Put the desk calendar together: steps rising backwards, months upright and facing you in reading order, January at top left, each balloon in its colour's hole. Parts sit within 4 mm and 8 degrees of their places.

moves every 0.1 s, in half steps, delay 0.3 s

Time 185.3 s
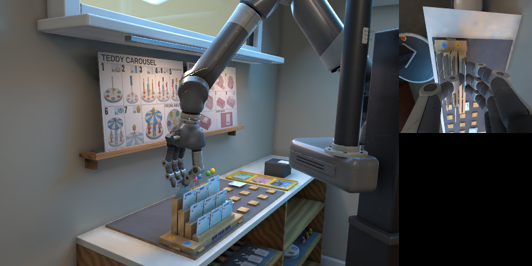C509 R489574499490599507419488557000t500487675i530507678m500507678r470508677e561430493

Rt500498500i500502500m500502500r500502500
Rt500497500i500503500m500503500r500503500
Rt500497500i500503500m500503500r500503500
Ri500505500m500505500r500504500
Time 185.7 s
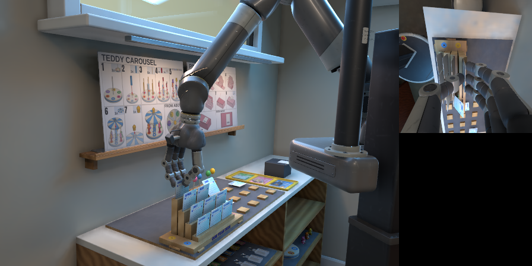C509 R489573499490599507419488557000t500486675i530508678m500508678r470509678e561430493

Rt500499500i500505500
Rm500503500
Rm500502500r500502500
hold
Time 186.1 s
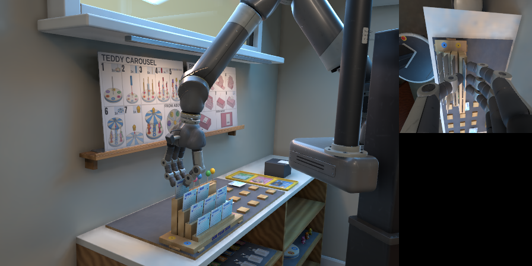C509 R489573499490599507419488557006t500483675i530512678m500512678r470513678e561430493

R500498500
hold
hold
hold
R500484500
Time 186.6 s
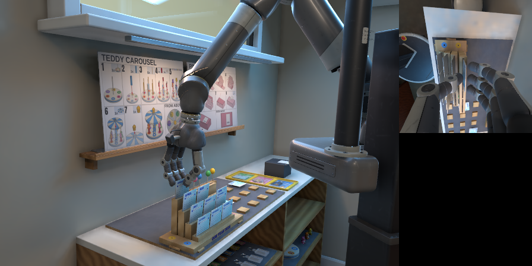C509 R489573499490599507419488557009t500483675i530515678m500515678r470515678e561430493

R502468504
R511464521
R522472545t500495500i500505500m500505500r500505500
R531494572t500487500i500513500m500513500r500513500
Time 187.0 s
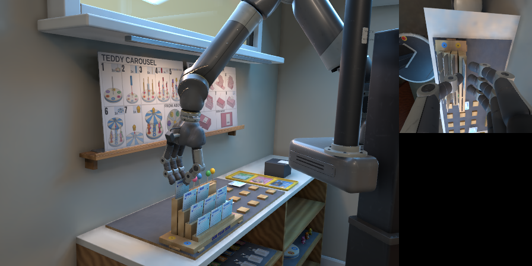C509 R489570500490599507419488557009t500483675i530515678m500515678r470515678e563429493

R538516588t500480500i500518500m500518500r500519500
R543524595i500516500m500516500r500516500
R544524596
R543524595
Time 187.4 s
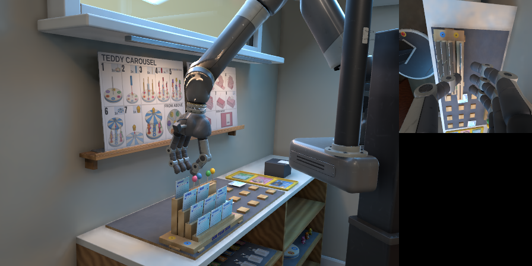C509 R495568514490599507419488557030t500472676i530526678m500526678r470526678e569427498

R542526595503500501500
R542524597
R543524595
R542524595
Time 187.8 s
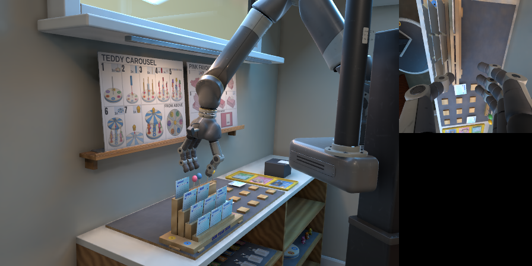C509 R504573535489599507419487557050t500463676i530535678m500536678r470536678e571429508

R542524595
R543524595501500502500
R543524595
R543524595e528528560
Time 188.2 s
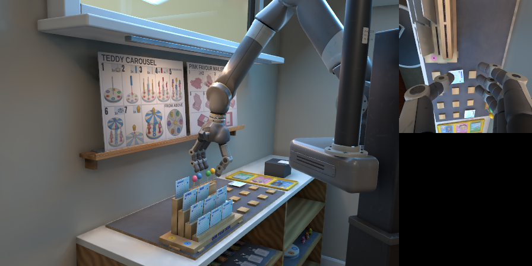C509 R514579556489599507419487557050t500462676i530535678m500536678r470536678e575433520

R542524595
R542524595503498501500
R543524595
R543524595
